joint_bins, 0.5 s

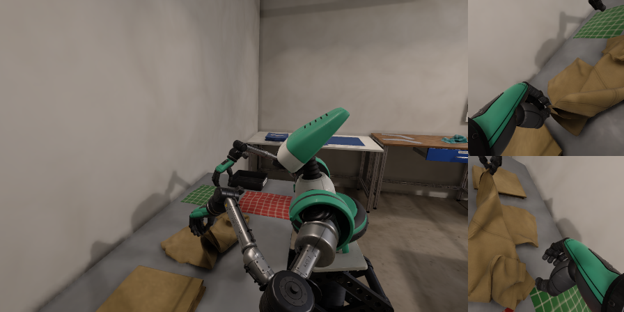R joints 86 69 -50 119 89 -77 13, 498 -203 188, -1 1 -100, 81 58 -1, 40, tips 15 19 124, 21 74 125, 4 75 125, -12 75 122, -27 77 109. L joints 81 73 -49 133 76 -73 33, 476 179 169, 8 -4 -100, -90 43 -9, 0, tips 16 -50 121, 22 -61 126, 5 -48 123, -12 -50 122, -27 -52 109. Torso joints 162. Base. Camera 210 884 681, 20 -94 -29, -98 -20 -1

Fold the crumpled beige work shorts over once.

128 125 127 125 127 128 127 107 128 128 128 128 128 128 128 128 128 128 128 128 128 128 128 128 126 127 125 127 128 127 0 128 128 128 128 128 128 128 128 128 128 128 128 128 128 128 128 129 128 128
